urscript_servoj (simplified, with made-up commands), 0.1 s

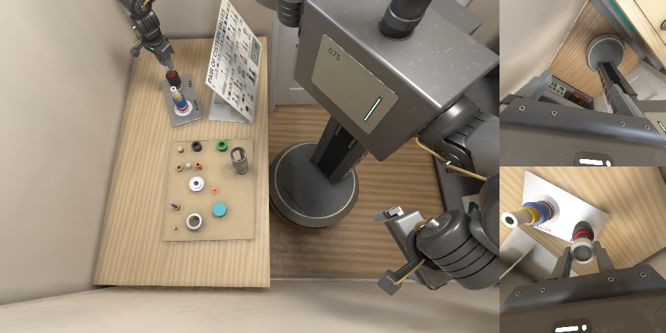R joints 82 83 -98 87 -75 0 76, 367 -648 166, 0 0 -100, 31 -95 0, 40. L joints -12 138 38 141 -58 47 161, 304 316 471, -11 0 -99, -23 -97 3, 110. Torso joints 824. Base. Camera 530 178 1045, -17 -29 -94, -79 62 -5
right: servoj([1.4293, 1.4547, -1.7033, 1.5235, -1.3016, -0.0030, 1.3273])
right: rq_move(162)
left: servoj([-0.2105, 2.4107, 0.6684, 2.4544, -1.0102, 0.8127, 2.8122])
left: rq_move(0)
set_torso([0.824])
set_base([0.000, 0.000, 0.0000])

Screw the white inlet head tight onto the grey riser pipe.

right: servoj([1.3913, 1.4584, -1.6593, 1.5318, -1.3017, -0.0140, 1.8455])
right: rq_move(185)
left: servoj([-0.2116, 2.4104, 0.6675, 2.4535, -1.0107, 0.8125, 2.8107])
set_base([0.000, 0.000, -0.0001])
